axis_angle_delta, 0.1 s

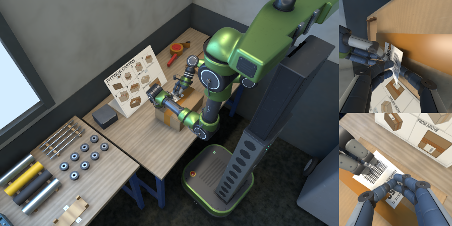R 461 38 135, 31 36 -88, 76 -65 0, 0, tips 0 -6 144, 12 4 146, -12 1 144. L 449 110 143, 14 -78 -61, -11 60 -79, 8, tips 0 13 146, 12 -12 146, -12 -12 146. Base. Camera -245 797 1368, 41 -41 -82, -70 -71 1

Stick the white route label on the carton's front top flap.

right position: -0.2 -0.1 -0.5; rotation: -0.54 0.83 -0.17 0.3; thumb: 0.0 0.2 -0.1; index: 0.0 -0.1 0.0; middle: 0.0 0.3 0.2
left position: -0.1 0.9 0.1; rotation: 0.30 -0.77 0.57 0.1; gripper: 1.6; thumb: 0.0 0.6 -0.1; index: 0.0 -0.3 0.0; middle: 0.0 -0.2 0.0
base: 0.0 0.0 0.0
